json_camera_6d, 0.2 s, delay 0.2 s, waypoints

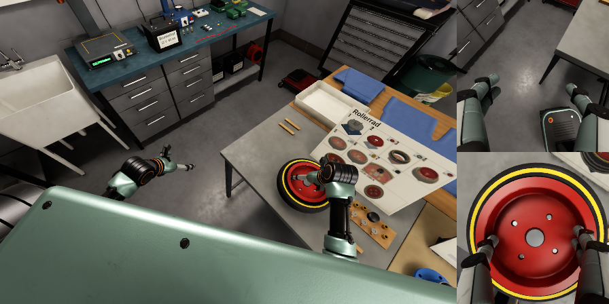R 347 128 735, 5 26 96, 98 20 -10, 122, tips 0 -67 148, 12 72 147, -12 72 147. L -211 39 730, 25 -8 97, 92 34 -21, 107, tips 0 63 145, 12 -61 147, -12 -62 147. Base. Camera 797, 0 -51 -86
{"right": {"position": [0.347, 0.128, 0.735], "rotation": [0.217, -0.945, 0.246, 0.975, 0.198, -0.100], "gripper": 0.122, "thumb": [0.000, -0.067, 0.148], "index": [0.012, 0.072, 0.147], "middle": [-0.012, 0.072, 0.147]}, "left": {"position": [-0.211, 0.039, 0.730], "rotation": [0.312, -0.937, -0.155, 0.918, 0.340, -0.206], "gripper": 0.107, "thumb": [0.000, 0.063, 0.145], "index": [0.012, -0.061, 0.147], "middle": [-0.012, -0.062, 0.147]}, "base": [0.000, 0.000, 0.000]}

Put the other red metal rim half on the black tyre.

{"right": {"position": [0.347, 0.136, 0.747], "rotation": [0.218, -0.945, 0.244, 0.975, 0.199, -0.100], "gripper": 0.126, "thumb": [0.000, -0.095, 0.134], "index": [0.012, 0.089, 0.139], "middle": [-0.012, 0.089, 0.138]}, "left": {"position": [-0.211, 0.039, 0.730], "rotation": [0.305, -0.940, -0.154, 0.919, 0.333, -0.212], "gripper": 0.107, "thumb": [0.000, 0.063, 0.145], "index": [0.012, -0.061, 0.147], "middle": [-0.012, -0.062, 0.146]}, "base": [0.000, 0.000, 0.000]}
